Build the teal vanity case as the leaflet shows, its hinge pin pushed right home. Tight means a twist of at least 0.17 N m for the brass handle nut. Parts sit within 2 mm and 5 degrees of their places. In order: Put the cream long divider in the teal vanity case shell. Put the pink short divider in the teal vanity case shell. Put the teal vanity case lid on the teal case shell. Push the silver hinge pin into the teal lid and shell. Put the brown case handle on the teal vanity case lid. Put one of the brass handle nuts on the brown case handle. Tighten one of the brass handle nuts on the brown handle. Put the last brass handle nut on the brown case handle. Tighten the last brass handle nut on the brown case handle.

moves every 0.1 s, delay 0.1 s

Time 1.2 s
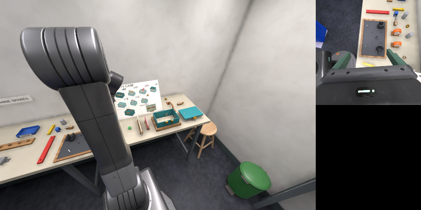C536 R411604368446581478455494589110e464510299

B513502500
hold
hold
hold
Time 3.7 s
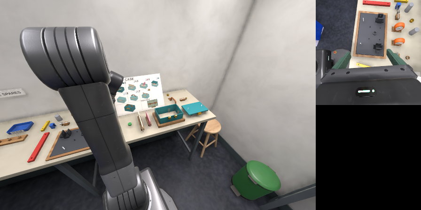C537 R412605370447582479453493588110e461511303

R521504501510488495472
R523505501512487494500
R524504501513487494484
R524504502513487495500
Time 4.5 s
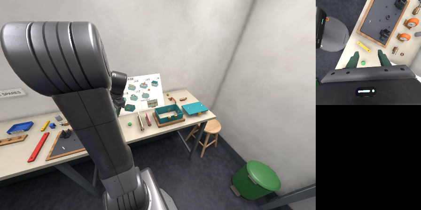C537 R431608372466594493423477560048e465509296

R523503502512487494491
R523503502513487494500
R524504503513487494500
R523504503512487494500
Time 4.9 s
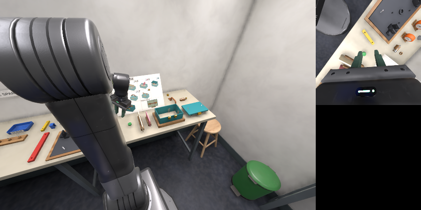C537 R441610373475597504411475539036e467508291

R522504503512487494500
R522503503512487494500
R522503503512487494500
R522504503512487494500
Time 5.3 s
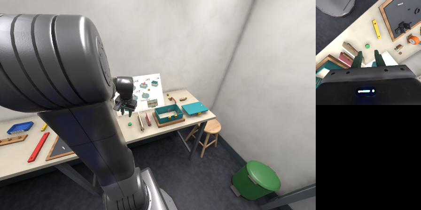C538 R449615371480597515404478518036e470512282

R522505503513487494500
R522505504513487494500
R521504504512487494500
R521505504512487494500
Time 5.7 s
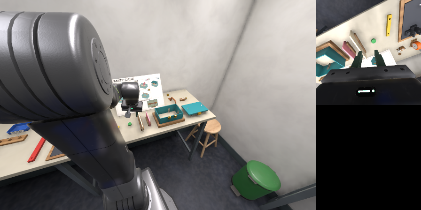C538 R460617373484594532401486492036e471511277

R521506504512487494500
R518507504511488495500
R515507505510490495500
R511509504507493497500
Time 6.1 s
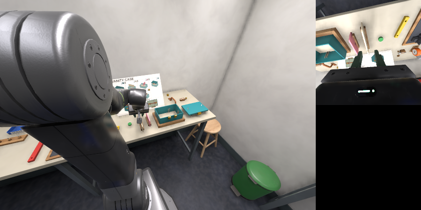C538 R467620374484589543404495474036e471511275

R506509503
R502507503
R500504502500500499500
hold
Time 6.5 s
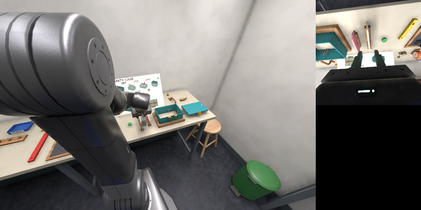C538 R471623376484587547405500468036e471511279

hold
hold
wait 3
R497506504
R495514510
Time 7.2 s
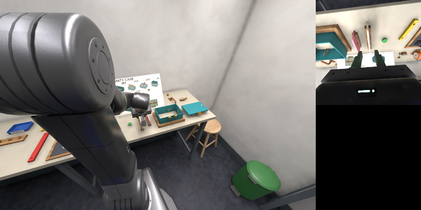C538 R470624376484587547405500468036e471511279

R493521516
R492525519
R492525518500499500500
R493523516
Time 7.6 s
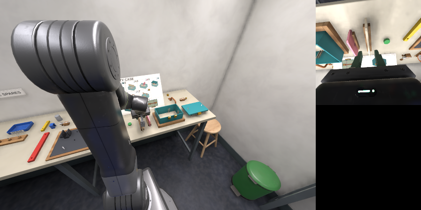C538 R467633383484587547405500468036e469512292

R495519513
R496516509
R497513506
R498510505
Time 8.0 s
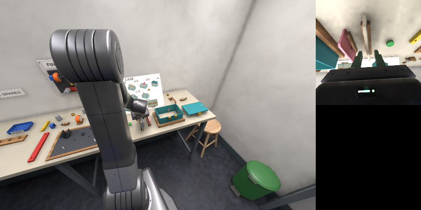C537 R466638392484587547405500468036e467511308

R499505503
hold
R500499499
R500500499501500500464
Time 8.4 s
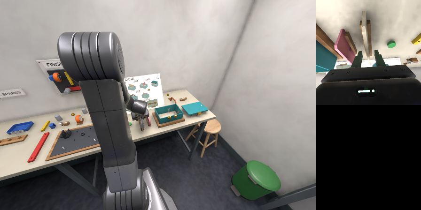C537 R466640393484587547405500468036e466513312

hold
hold
R500499499
hold
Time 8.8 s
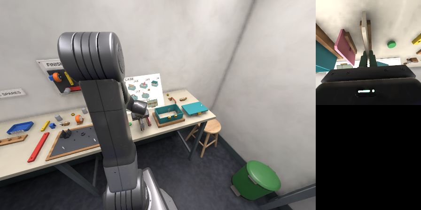C537 R466640393484586548405500468005e466513312

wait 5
R500499499
hold
hold
hold
R499491499
R500482499500501500500
R501475500500504500500
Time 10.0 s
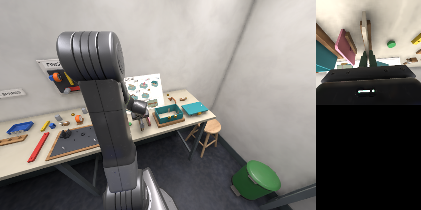C537 R466638393484586548405500468005e466512311

R503473500500508500500
R506473501500513500500
R510475503500517500500
R514477504500518500500
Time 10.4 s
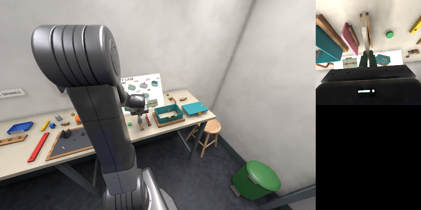C537 R467629393488587549403500477005e467510301

R517479505501518500500
R520482506501519500500
R522484507500519500500
R524486507500519500500
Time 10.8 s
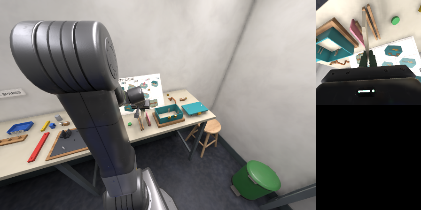C538 R473622392503586550400500505005e469513292

R525488507500518500500
R525490507500518500500
R526492507500519500500
R526493507500519500500
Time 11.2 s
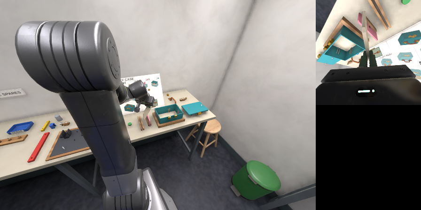C538 R484617395516587547405500532005e469513293

R527495506500518500500
R527496507500518499500
R527497507500518499500
R526497507501518500500
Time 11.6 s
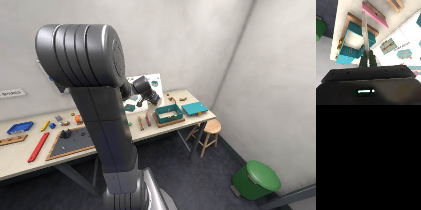C538 R496615399528587541418500557005e470514299

R526498506501518500500
R526500506500518500500
R527502506500518499500
R526503506500518499500
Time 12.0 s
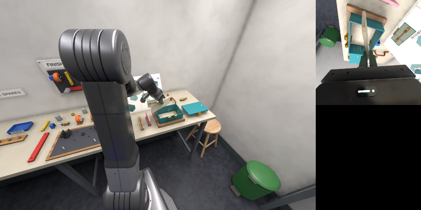C537 R508611405538587532437499578005e471512310

R525503505500518500500
R522505505500517500500
R519507504500514500500
R512508503500509500500
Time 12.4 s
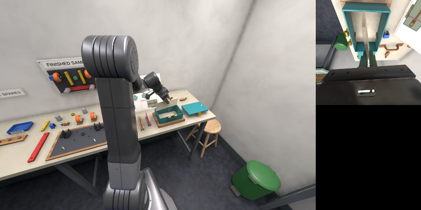C537 R519613407546587520460500592005e473515319

R507508501
R503506499500501499500
R501503499
R499500499
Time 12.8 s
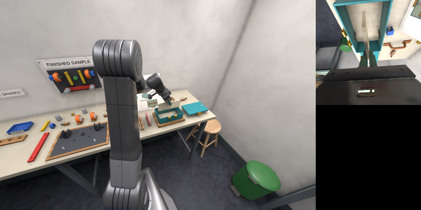C537 R523616408547587516468500595005e474517324

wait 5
R499499498
hold
hold
hold
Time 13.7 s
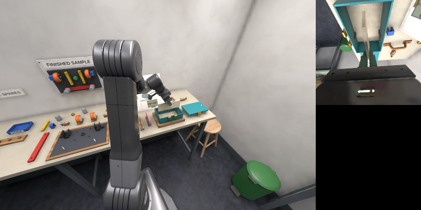C537 R523616408548586516468500595005e474517324

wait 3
R498501498501501500500
R497505497
R497512497
R498518498
R499524498
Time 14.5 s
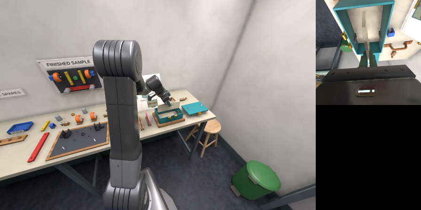C537 R522619407548586516469500595005e474517325

R499528498
R499528499
R499527499
R500521499
